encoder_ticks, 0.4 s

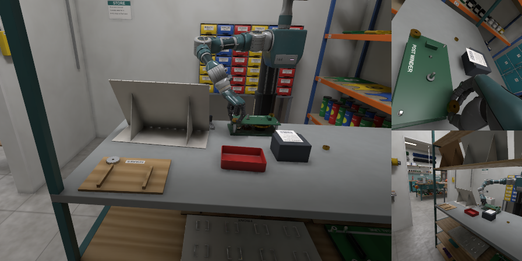R joints 73 76 -91 88 -63 47 123, 509 -356 84, 0 -1 -100, 59 81 -1, 19, tips 15 29 124, 24 64 125, 6 63 124, -10 40 60, -21 40 54. Torso joints 763. Base. Camera 1528 -601 455, -92 5 -39, 5 100 2
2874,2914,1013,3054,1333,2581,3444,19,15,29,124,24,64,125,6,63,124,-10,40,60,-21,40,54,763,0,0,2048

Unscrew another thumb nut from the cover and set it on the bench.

2881,2743,1056,2801,1403,2997,2899,6,16,37,122,23,59,124,6,62,124,-10,41,57,-21,41,52,763,0,0,2048
